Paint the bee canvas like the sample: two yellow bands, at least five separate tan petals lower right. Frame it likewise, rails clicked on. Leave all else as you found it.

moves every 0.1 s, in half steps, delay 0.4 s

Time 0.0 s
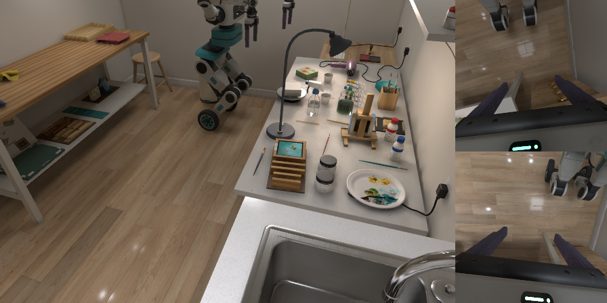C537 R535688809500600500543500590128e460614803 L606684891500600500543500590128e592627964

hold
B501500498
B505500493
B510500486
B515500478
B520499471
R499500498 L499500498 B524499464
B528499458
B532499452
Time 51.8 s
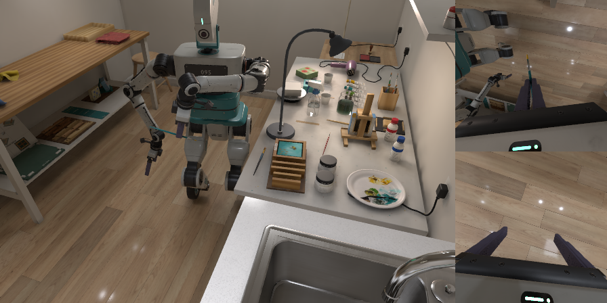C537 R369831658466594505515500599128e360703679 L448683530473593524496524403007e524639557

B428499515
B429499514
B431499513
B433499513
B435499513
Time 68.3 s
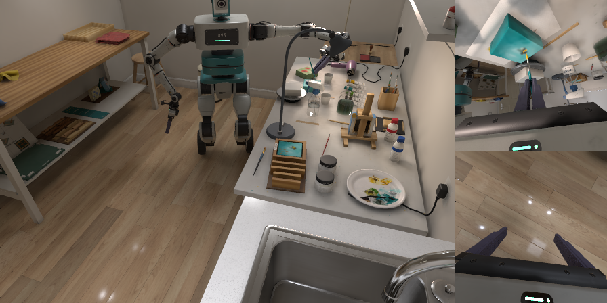C537 R378831772466594499497500600128e366704791 L619696702430553452556500417007e622663794

hold
hold
hold
L503498500
L506496501
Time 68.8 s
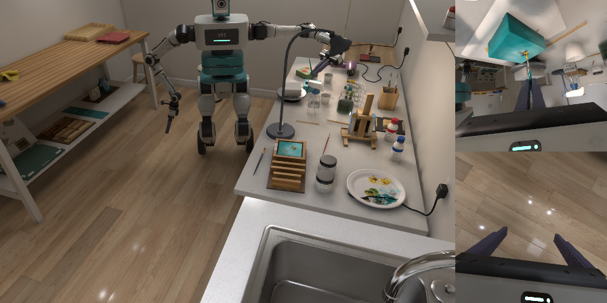C537 R378831772466594499497500600128e366703791 L618699702426546450556500417007e622664795

L504500499
L502506499
L500500500
L497492500
L484494499
L474500499
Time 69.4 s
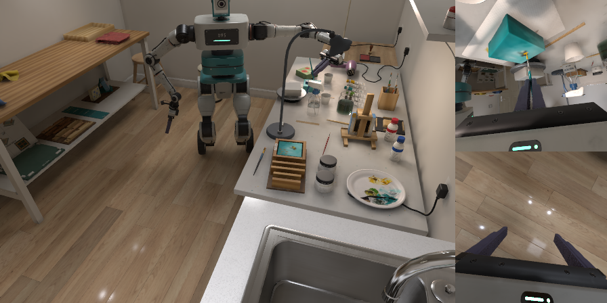C537 R378831772466594499497500600128e366704791 L618699702426546450556500417007e622664794

L480506500
L493508500
L498502501
L498494501
L497500500
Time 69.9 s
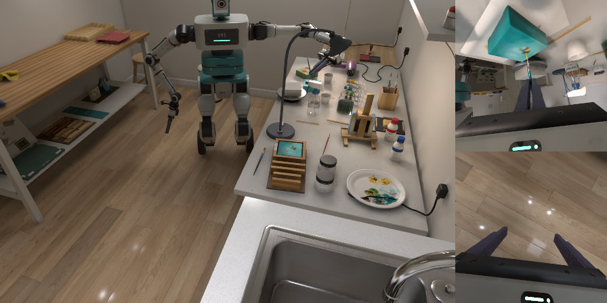C537 R378831772466594499497500600128e366704791 L615698701427546450556500417007e621664796

L497506500
L499502498
L502494499
L502498499
L502506499
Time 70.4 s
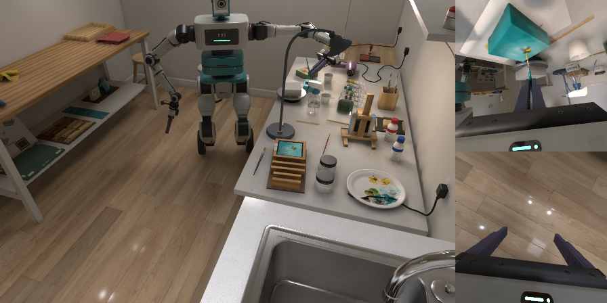C537 R378831772466594499497500600128e366703791 L614699701427546450556500417007e621664797

L500500500
L500488500
L507486500504500492500
L519492499511500485500
L530492501517500476500e504494482
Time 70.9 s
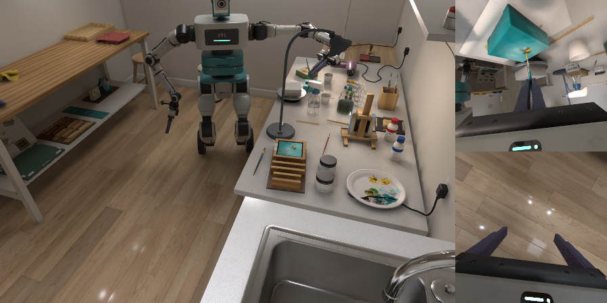C537 R378831772466594499497500600128e366703791 L614699701426546450556500417007e621664796

L538494502521500470500e505494477
L534494500517500473500
L524498500513500481500
L513498501507500490500
hold
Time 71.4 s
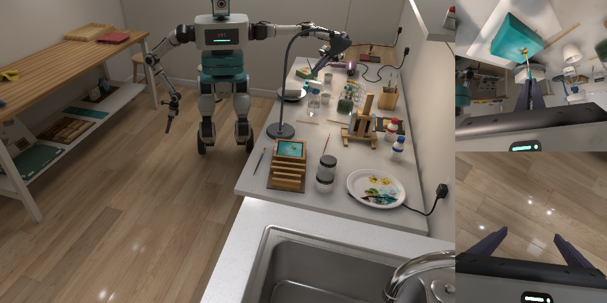C537 R378831772466594499497500600128e366703791 L620696701436563456556500417007e622662793

hold
hold
hold
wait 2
L501484494
L505466487500498500500
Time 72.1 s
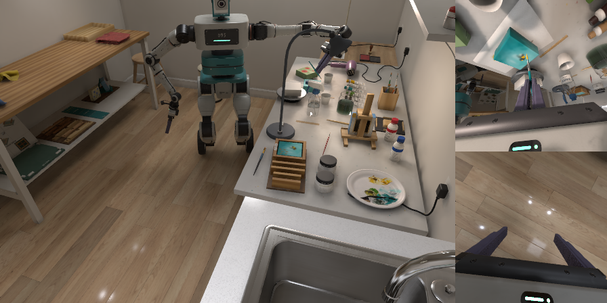C537 R378831772466594499497500600128e366703791 L624696701442571461556500417007e623661790

L515456462500490500500
L525456438500480497500
L534470414502470496500
L542484401500462497500
L546488396499458498500
L549486396497458500500
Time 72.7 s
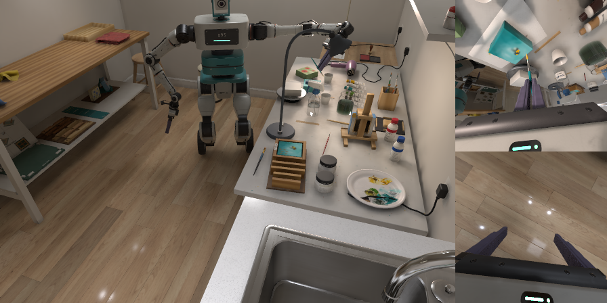C537 R378831772466594499497500600128e366703791 L626688696444571458560500420007e623659786

L551482395497456500500
L553480396496456501500
L556476399494456502500
L554476407493458500500e487478443
L545478429493468500500
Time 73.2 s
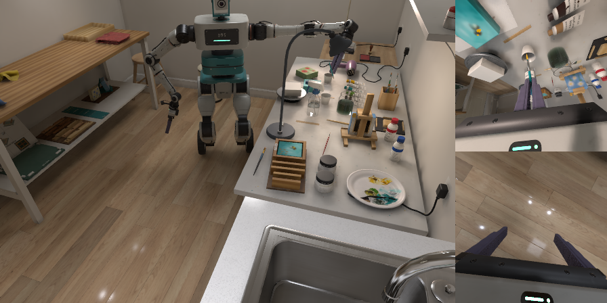C537 R378831772466594499497500600128e366703791 L638683669463572442584500446007e624655770

L531484454496478501500
L517494476497488500500
hold
hold
hold
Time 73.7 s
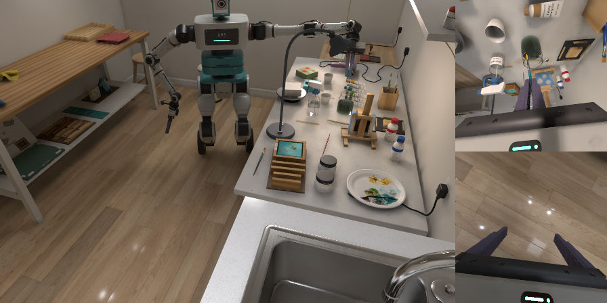C537 R378831772466594499497500600128e366703791 L650677645484569429597500478007e620650754

hold
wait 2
L498498487494500502500
L495498472485500503500
L492502454476500505500
L491506445473500504500
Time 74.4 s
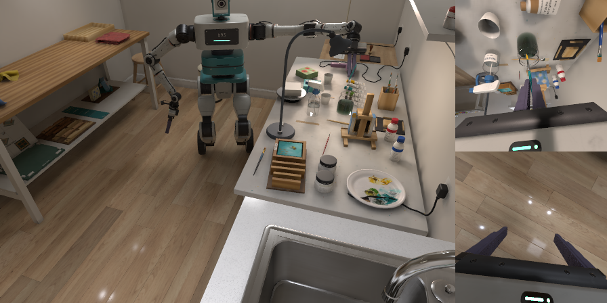C537 R378831772466594499497500600128e366703791 L652677643486568428598500481007e620650752

L494526457479498505500
L497546478488498504500
L499554496
L501554504
L501554509
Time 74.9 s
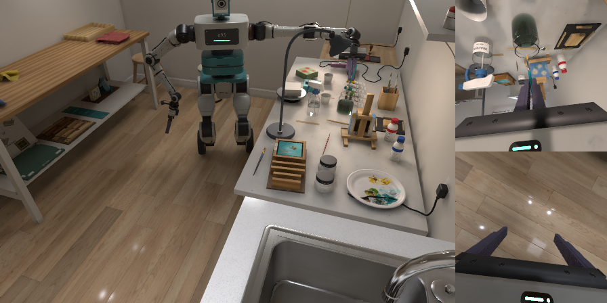C537 R378831772466594499497500600128e366703791 L650678633484555418598500481007e620653750

L501550509
L502538506
L500524503
L499512496
L499504491
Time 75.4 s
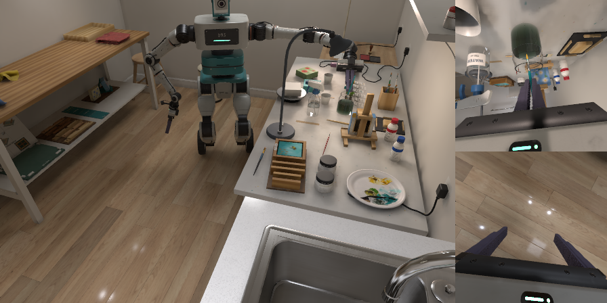C537 R378831772466594499497500600128e366703791 L650692633484552416598500482007e621658753

L501500504
L504498519499500498500
L502500506
L496500483
L498502494
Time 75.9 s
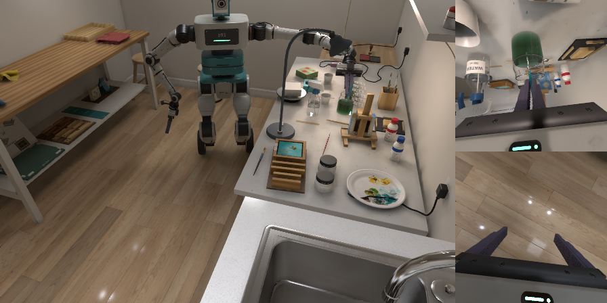C537 R378831772466594499497500600128e366703791 L650697633484552416598500482007e621660753

L502500516
L502498506
L496500483
L498502494
L504500517
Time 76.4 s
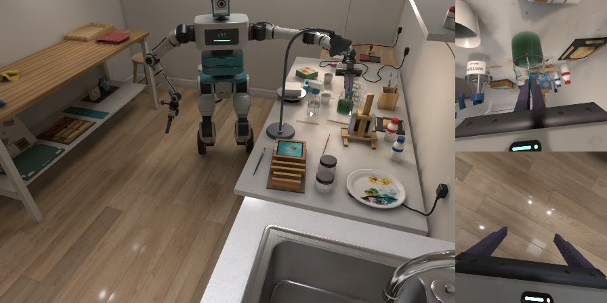C537 R378831772466594499497500600128e366703791 L650697633485552416598500482007e621660753

L503498508
L496500483
L498502494
L503500515
L502498506
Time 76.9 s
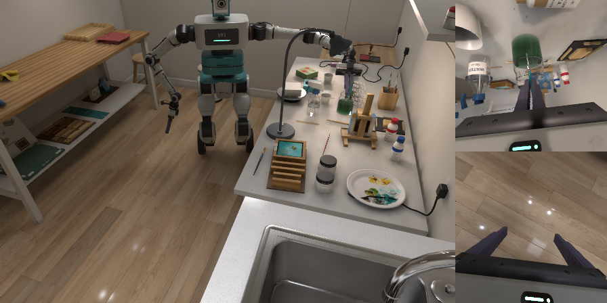C537 R378830772466594499497500600128e366703791 L650697635485551416598500482007e621660755

L496500483
L498502494
L503500518
L505498514
L498498494
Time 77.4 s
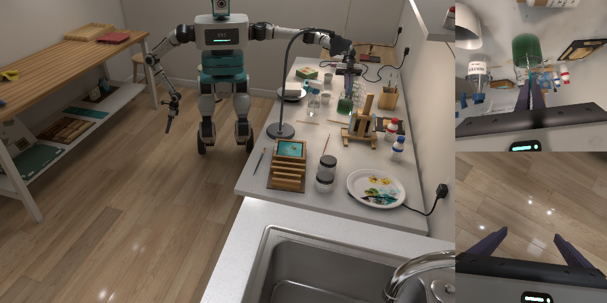C537 R378831772466594499497500600128e366703791 L650697633484552416598500481007e621660753

L496488488
L499472491
L499450491
L497432490
L498422497
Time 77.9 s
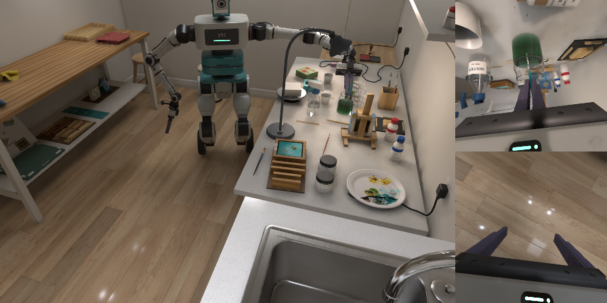C537 R378831772466594499497500600128e366703791 L650696633484552416598500481007e621660754

L493420500502502499500
L471426501503504498500
L447436501505508494500e500472507
L426446503507510493500
L411452502509512491500
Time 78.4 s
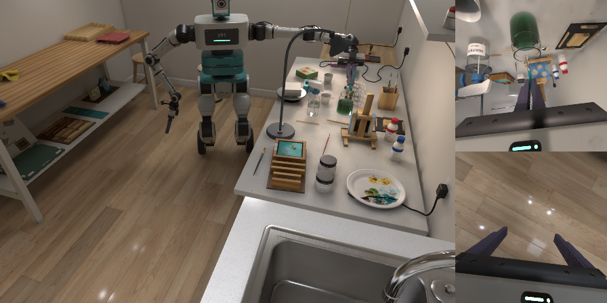C537 R378831772466594499497500600128e366703791 L649680632484552416598500481007e620656752

L404456502510514490500
L404454502511516492500
L404452502511516492500
L405452501510516490500
L406452503509514491500
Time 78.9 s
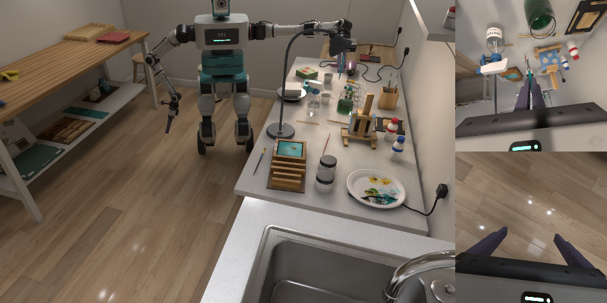C537 R378831772466594499497500600128e366703791 L628663633481559422596494472007e620649752

L406452506510514493500
L406450506510516493500e474458467
L406452506510516493500e470454465
L405456509510516493500
L407464510510518493500
